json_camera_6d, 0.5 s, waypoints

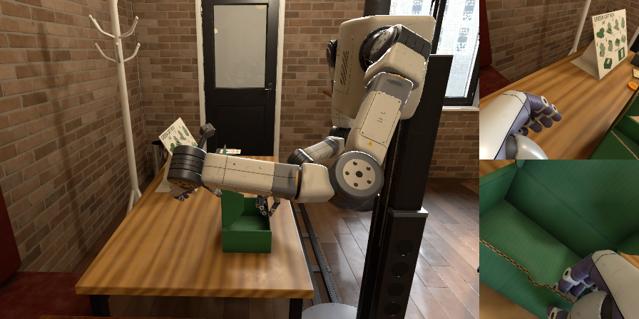R 106 197 1143, 0 95 32, -100 -1 3, 0, tips 16 43 122, 22 55 124, 4 57 124, -13 57 121, -27 57 109. L -96 80 831, 45 47 76, 82 12 -56, 81, tips 15 1 124, 21 -95 126, 4 -95 125, -13 -96 122, -27 -93 108. Base. Camera 1413, 0 -95 -33
{"right": {"position": [0.106, 0.197, 1.143], "rotation": [-0.036, 0.324, -0.946, -0.999, -0.011, 0.034], "gripper": 0.000, "thumb": [0.016, 0.043, 0.122], "index": [0.022, 0.055, 0.124], "middle": [0.004, 0.057, 0.124], "ring": [-0.013, 0.057, 0.121], "little": [-0.027, 0.057, 0.109]}, "left": {"position": [-0.096, 0.080, 0.831], "rotation": [0.357, -0.875, 0.328, 0.819, 0.124, -0.560], "gripper": 0.081, "thumb": [0.015, 0.001, 0.124], "index": [0.021, -0.095, 0.126], "middle": [0.004, -0.095, 0.125], "ring": [-0.013, -0.096, 0.122], "little": [-0.027, -0.093, 0.108]}, "base": [0.000, 0.000, 0.000]}

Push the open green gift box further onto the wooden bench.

{"right": {"position": [0.021, 0.198, 1.146], "rotation": [-0.036, 0.324, -0.945, -0.999, -0.011, 0.034], "gripper": 0.000, "thumb": [0.018, 0.063, 0.113], "index": [0.020, 0.042, 0.118], "middle": [0.005, 0.052, 0.122], "ring": [-0.012, 0.055, 0.120], "little": [-0.027, 0.057, 0.109]}, "left": {"position": [-0.097, 0.081, 0.831], "rotation": [0.354, -0.877, 0.324, 0.823, 0.127, -0.554], "gripper": 0.081, "thumb": [0.015, 0.001, 0.124], "index": [0.021, -0.095, 0.126], "middle": [0.004, -0.095, 0.125], "ring": [-0.013, -0.096, 0.122], "little": [-0.028, -0.096, 0.106]}, "base": [0.000, 0.000, 0.000]}
